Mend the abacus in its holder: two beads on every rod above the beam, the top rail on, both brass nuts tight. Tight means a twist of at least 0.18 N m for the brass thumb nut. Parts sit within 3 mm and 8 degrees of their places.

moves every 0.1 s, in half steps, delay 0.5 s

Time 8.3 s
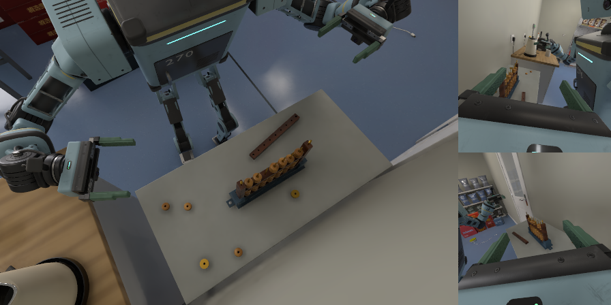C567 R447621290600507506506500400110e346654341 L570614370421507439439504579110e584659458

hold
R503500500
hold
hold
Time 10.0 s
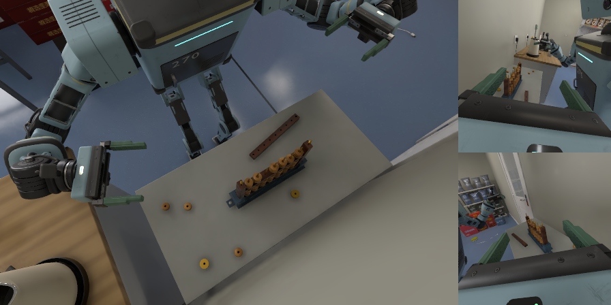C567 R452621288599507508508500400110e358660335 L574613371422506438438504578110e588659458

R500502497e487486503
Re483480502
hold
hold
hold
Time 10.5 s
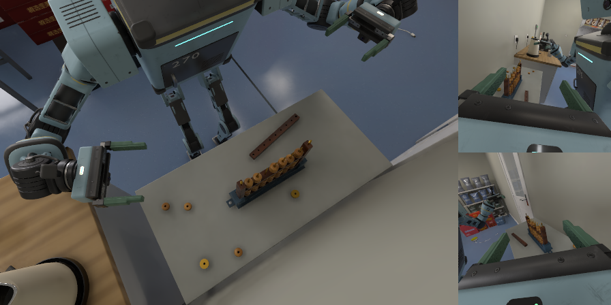C567 R452622288599507508508500400110e358660335 L574614371422507438438504578110e588659458

hold
hold
R500524497500506510460
R498550493499514520460
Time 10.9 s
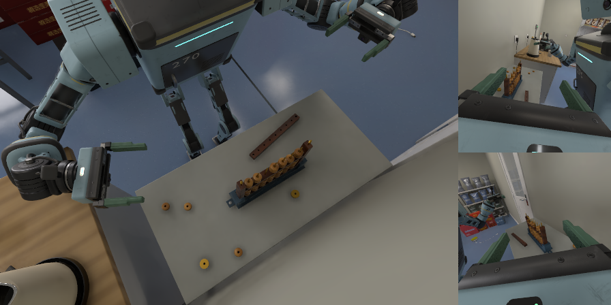C567 R452622288599507508508500400110e356658335 L574614371422507438438504578110e588659458

R498572490500522528460
R497586487501528534460
R497596487502528535473
R495602488505528535500
R493606486508530538500
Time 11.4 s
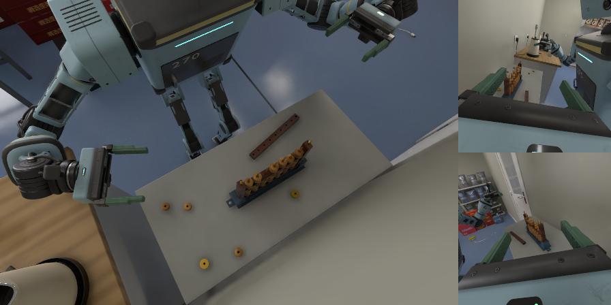C567 R452627287599514503503500400087e354656337 L574614371422507438438504578110e588659458

R492610488510532539500
R490610490512532539500
R489606488515532538500
R489590488513528534500
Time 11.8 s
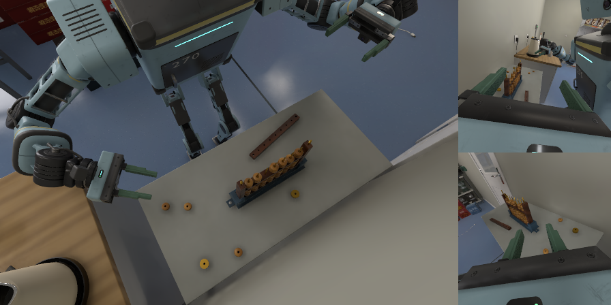C567 R451647285591539484482500402046e347651343 L574614371422507438438504578110e588659458

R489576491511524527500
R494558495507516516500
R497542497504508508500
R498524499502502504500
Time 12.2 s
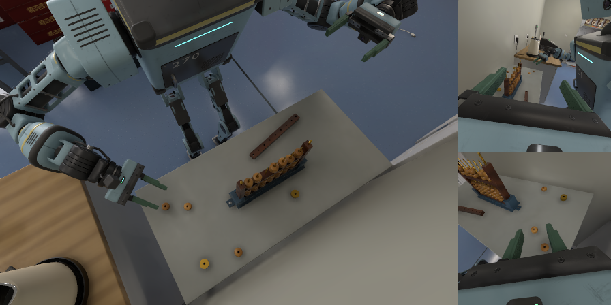C567 R449671282570564470460501408046e345643339 L574614371422507438438504578110e588659458

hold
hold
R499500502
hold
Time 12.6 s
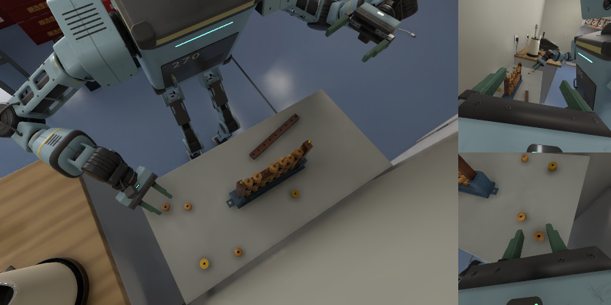C567 R448684281557575466449500414046e348646335 L574614371422507438438504578110e588659458

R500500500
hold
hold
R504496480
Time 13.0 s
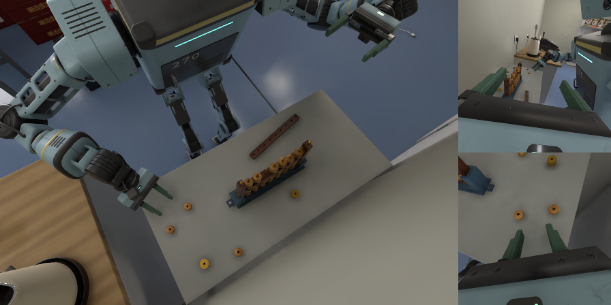C567 R448685281556576466449500414046e348646335 L574614371422507438438504578110e588659458

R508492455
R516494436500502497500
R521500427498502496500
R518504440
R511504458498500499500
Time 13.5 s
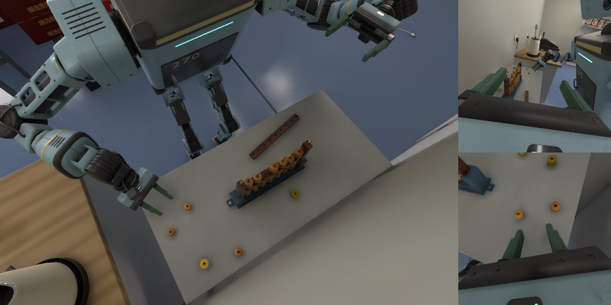C567 R448685281556576466449500414046e349646334 L574614371422507438438504578110e588659458

R506504479
hold
hold
hold
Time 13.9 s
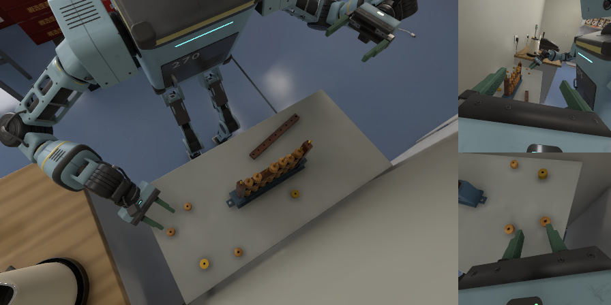C567 R452685267557574466448500414046e356650326 L574614371422507438438504578110e588659458

hold
R502504494
R506510489
R505518491
